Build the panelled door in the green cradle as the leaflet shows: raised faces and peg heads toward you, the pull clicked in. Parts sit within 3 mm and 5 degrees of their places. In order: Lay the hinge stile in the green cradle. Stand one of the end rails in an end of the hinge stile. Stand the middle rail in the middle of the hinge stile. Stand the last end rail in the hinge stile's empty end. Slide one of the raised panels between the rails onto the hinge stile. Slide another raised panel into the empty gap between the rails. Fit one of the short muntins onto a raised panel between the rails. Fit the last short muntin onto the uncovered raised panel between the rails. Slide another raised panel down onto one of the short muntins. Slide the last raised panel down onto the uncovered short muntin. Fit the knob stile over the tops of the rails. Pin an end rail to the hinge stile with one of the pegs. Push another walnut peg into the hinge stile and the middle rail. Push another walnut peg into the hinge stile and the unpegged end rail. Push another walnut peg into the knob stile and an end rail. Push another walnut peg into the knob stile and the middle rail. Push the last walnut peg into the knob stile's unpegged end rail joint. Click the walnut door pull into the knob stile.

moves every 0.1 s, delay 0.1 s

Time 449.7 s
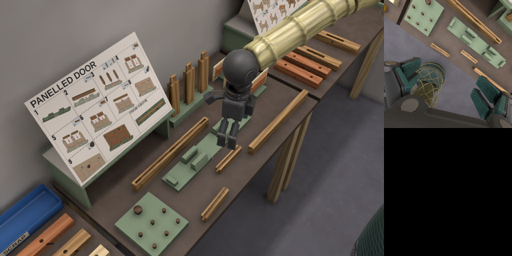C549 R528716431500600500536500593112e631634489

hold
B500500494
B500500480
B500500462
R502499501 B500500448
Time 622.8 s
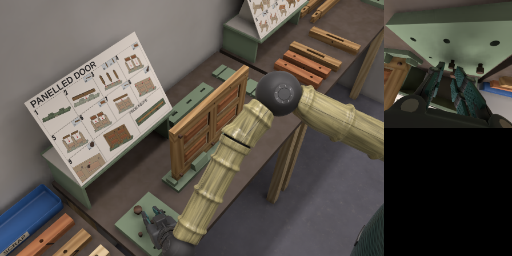C549 R468785399461557572412500452020e554678430

hold
hold
hold
R500495500e502499504
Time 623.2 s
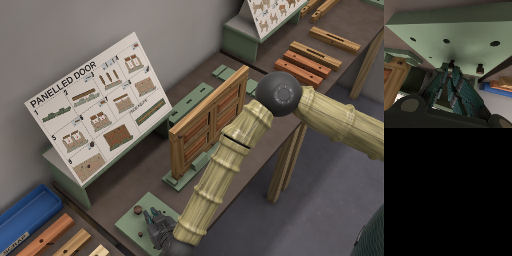C549 R468785399461557572412500452012e554678430

R501486500e504493505
R501479501499501500500e506488505
R502476501499501501500e508485505
R507478505496505504500e510486511
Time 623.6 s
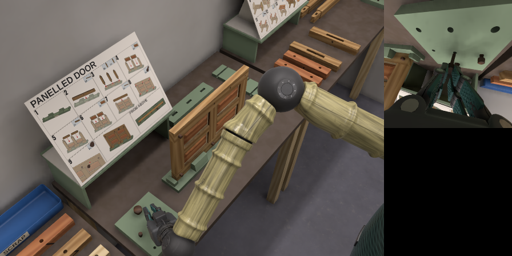C549 R469779400461558572412499453012e556676431

R516482513492512510500e513489522
R527483521487520515500e517490534
R535482527483526520500e523490544
R539481530481529523500e529491550
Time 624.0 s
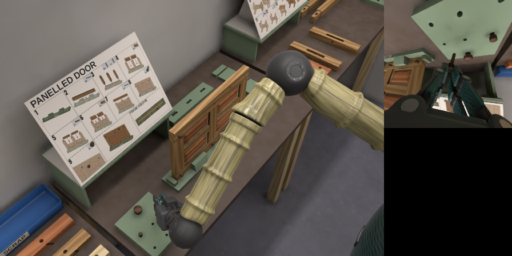C549 R477770406466562571406478474012e562670441

R540482531481531523500e533494552
R539482532480531523500e537495553
R538481532480531523500e541497554
R538481533480531523500e545499555
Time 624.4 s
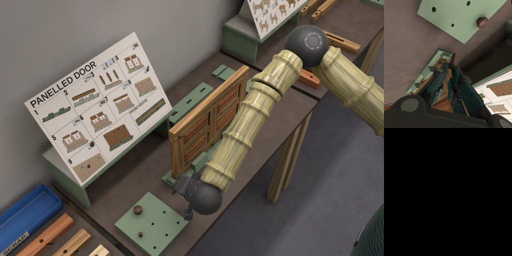C549 R494762420472571565420446526012e576667463

R536482535480531523500e549502554
R534482536480531523500e553505552
R533482537480531524500e558508550
R531481538480531524500e561510547
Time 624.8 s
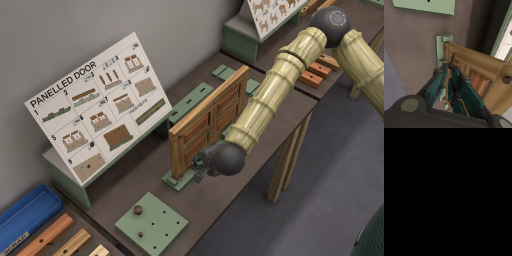C549 R509754435473580554465440572012e597667486

R530480539480530523500e564514545
R528481539480530523500e565517541
R527481540481530523500e567519536
R526482539481530523500e566520530
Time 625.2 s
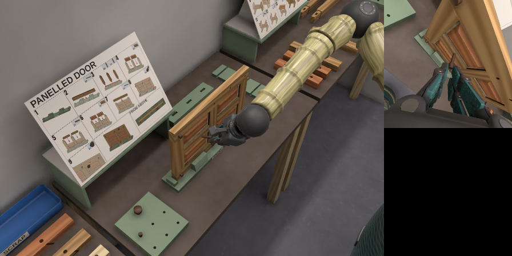C549 R522745452465584543522463590012e625673506

R526482537482528522500e564521525
R518486532486522517500e550518518
R505492524491514510500
R496496514496507505500
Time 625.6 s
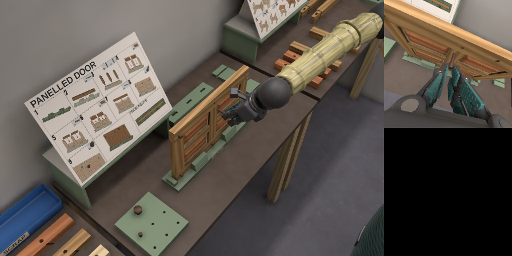C549 R531738468456582537561498579012e653683518

R496498506499503502500
R499498502500501501500
hold
hold
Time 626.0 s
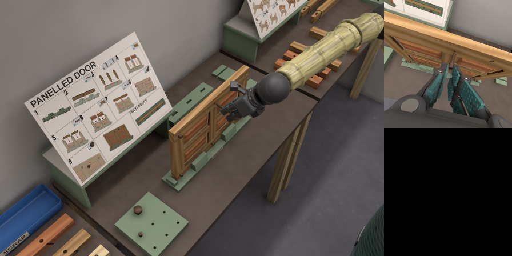C549 R530738470455581537564500577012e654683518

hold
hold
hold
R499500501499499500500
R497499502498497499500
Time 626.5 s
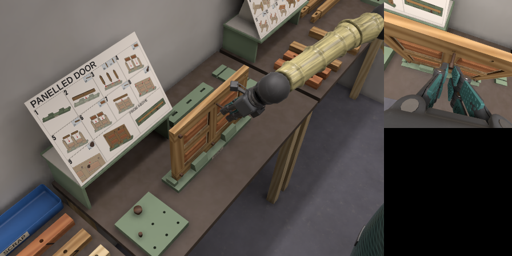C549 R530738470455582536563500578012e655683518

R496499502498497498500
R496500502
R496500503
R496499503
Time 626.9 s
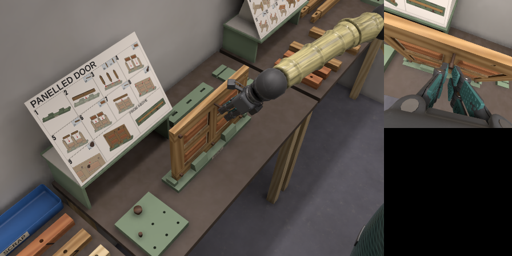C549 R528738471456583534561501579012e655683518

R495499503
R495500503
R496500503
R496500503
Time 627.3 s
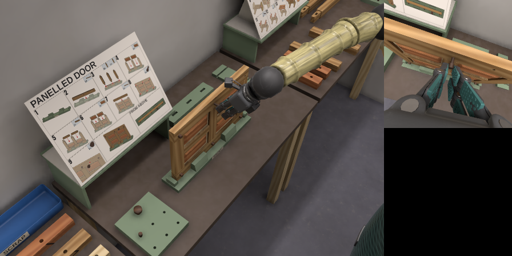C549 R526738473456583534561501579012e654683518

R496500503
R495500503
R496499503e498504501
R496499503
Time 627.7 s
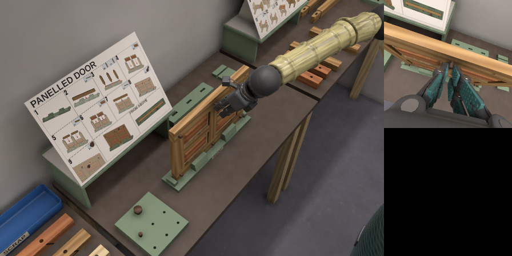C549 R524738474456583534561501579012e653684518

R496500503499500500500
R496499502499500499500
R496499502499500498500
R495499503499500498500
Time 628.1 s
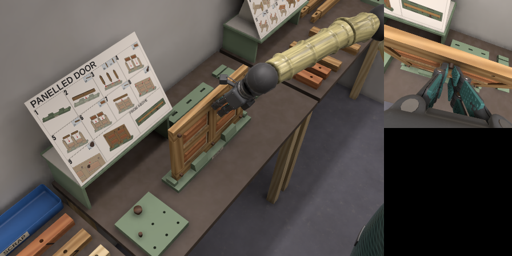C549 R523737476457584533561501579012e652684518

R496499503499500498500
R496499503499500499500
hold
R501500499
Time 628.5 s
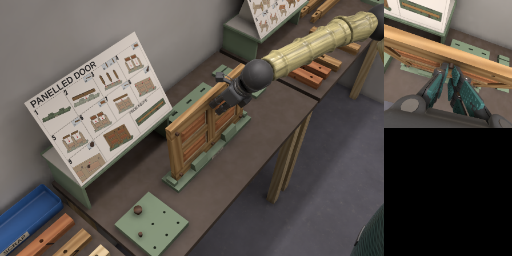C549 R521737477459586531561501579012e651684518

R503500497501500501500
R504501496501500502500
R504501496502500502500
R504501496502500502500
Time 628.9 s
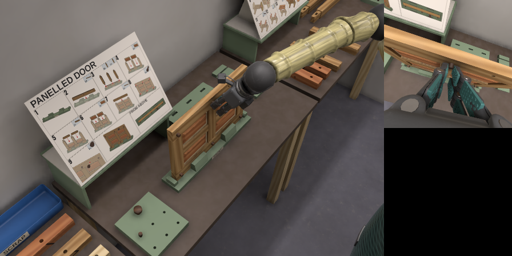C549 R523737476457584533561501579012e652684518

R503500497
hold
hold
R499500500500500500514
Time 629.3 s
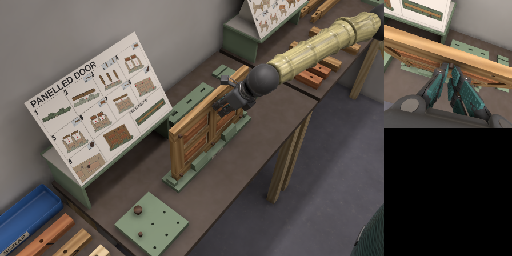C549 R524738475456583533561501579012e653684518

R500500499
R500500499
hold
hold
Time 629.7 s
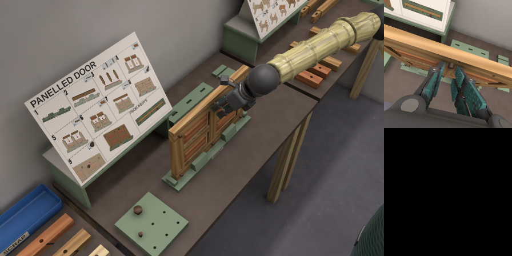C549 R524738475456583533561501579026e653684518

R507500493501499500500
R516501483501498499500e504500500
R509505471506491493500e486494496
R492512461512482486500e458483486
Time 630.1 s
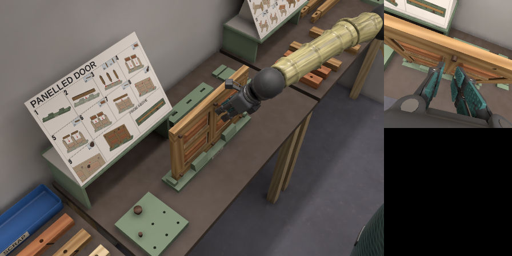C549 R528739468457584534556496583026e651683517

R475518456517475480500e436479477
R467520456519472477500e427480470
R465520458519471477500e425482464
R464519459519470478500e428484459
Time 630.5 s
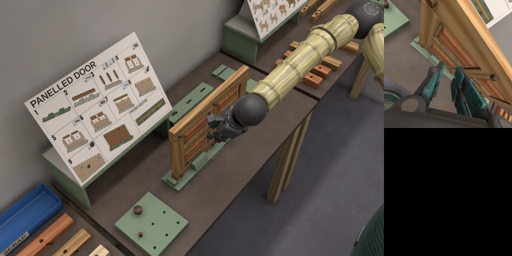C549 R517746452468585541519464591026e629676509

R463520459519470478500e431487455
R463520459519471478500e434491451
R463519460519471478500e438494448
R464519460519470478500e443497446
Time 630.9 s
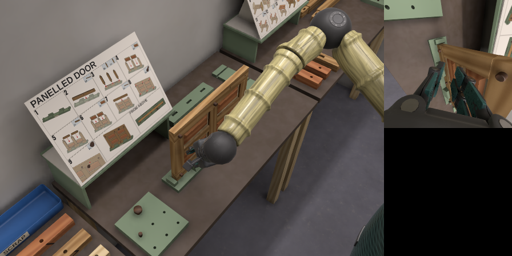C549 R499756432476581554458442569026e592670484

R464518459519470478500e447499444
R463519459519470478500e451502442
R462519460519470479500e456505441
R463519460519470479500e461507441
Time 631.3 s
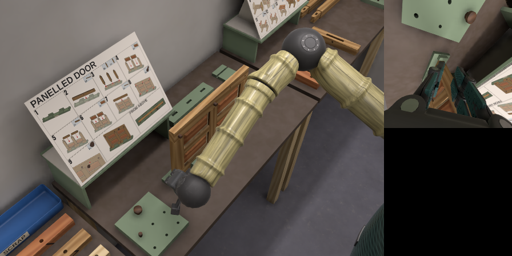C549 R485763417476573564420448530026e575670465

R463519460519470478500e465509442
R463518459519470478500e469511443
R464518461518471479500e474513446
R466518463517473481500e479513450
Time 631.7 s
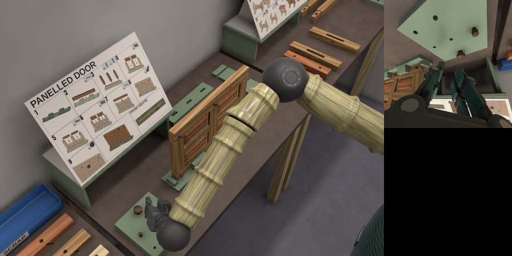C549 R469772399469563571405477479026e559674439

R474517473512479486500e485512464
R486516485507488493500e491516488
R494512496502494497500e494518503
R498507500e497515510
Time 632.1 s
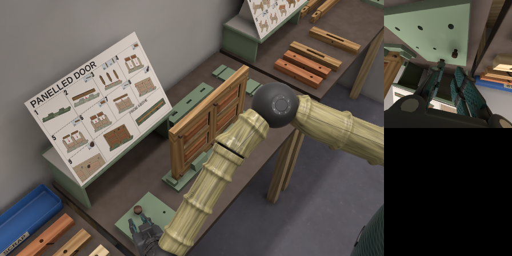C549 R460779389462558572412500453026e552681423

R499502500500499500500e499509508
hold
hold
hold
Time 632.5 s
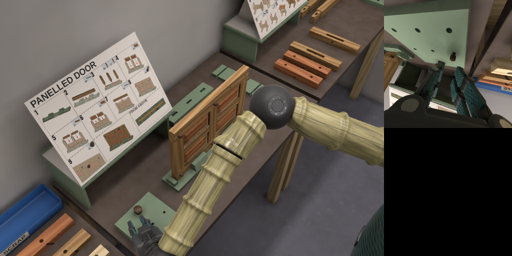C549 R459780389461558572412500452026e551685425

hold
hold
R500505500500500501500
R500510501
R501511501500500501500
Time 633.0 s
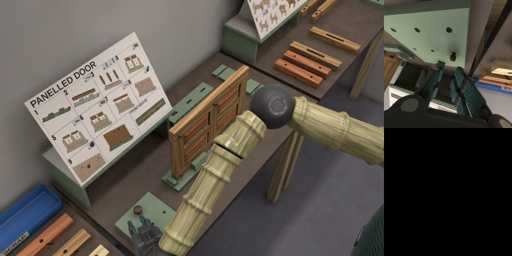C549 R459782389461558572412500452026e550686425

R501508500
R501504499
R500502500
hold
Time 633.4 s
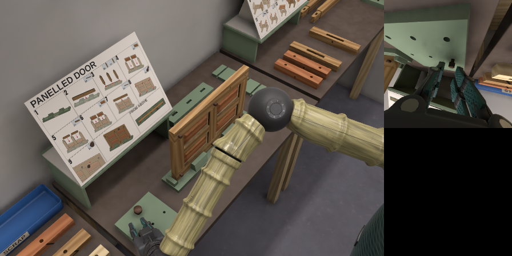C549 R459785389460557572412499452026e550687425

hold
hold
R500500499500500500474
hold
R500500500
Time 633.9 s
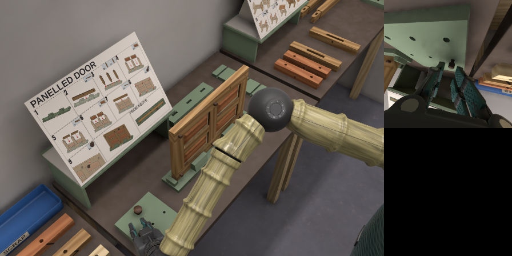C549 R459785389460557572412499452018e550687424

hold
hold
hold
R500494500e501499503
R501485500e503494504
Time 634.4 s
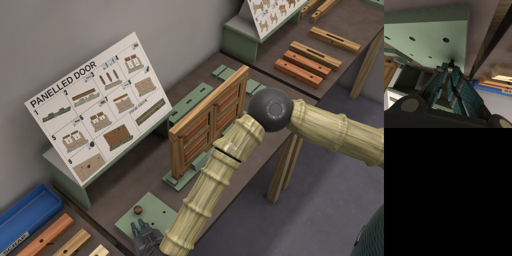C549 R459785389460557572412499452012e550687425

R501479501e505488504
R502477502499501501500e506486506
R509479508497505503500e508486512
R520484518494510508500e512486524
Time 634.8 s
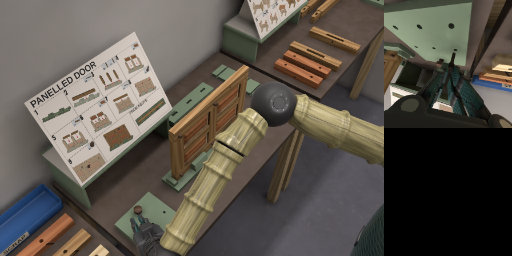C549 R460777389460558571412498452012e552683427

R531487528490515512500e517487538
R539486536487520515500e522488548
R543486540486522516500e527490553
R544486541486523517500e531492555
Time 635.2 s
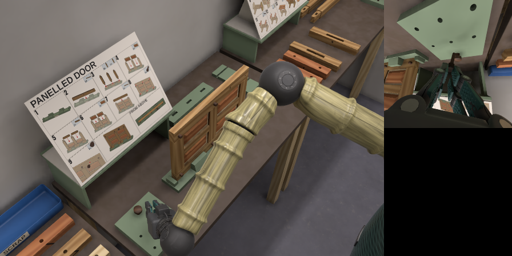C549 R474770402466562570406474478012e562676448

R545487540485523517500e534494555
R544487540485523516500e538495555
R544487541486524516500e541498554
R543486542486524517500e546500554
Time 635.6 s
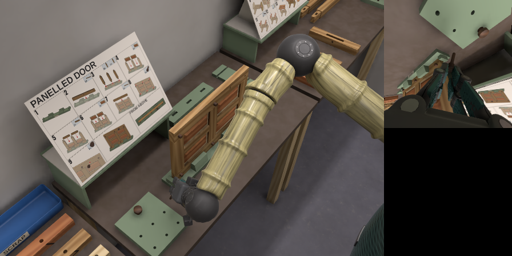C549 R491765418471569567413452512012e574674466

R542486542485523517500e551501553
R542486543485523517500e556504552
R541487543485523517500e559508550
R540487544485523517500e564508547
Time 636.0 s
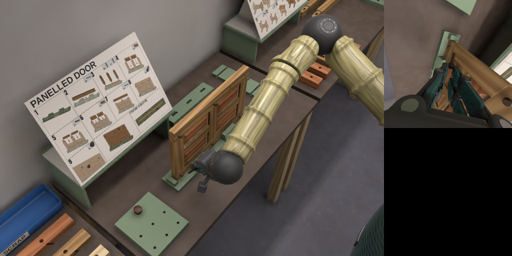C549 R509758436474576560438439550012e596674490

R539486545485523517500e568511544
R539485545485523517500e571514539
R538486546486523517500e573517535
R536486546486523517500e575519530
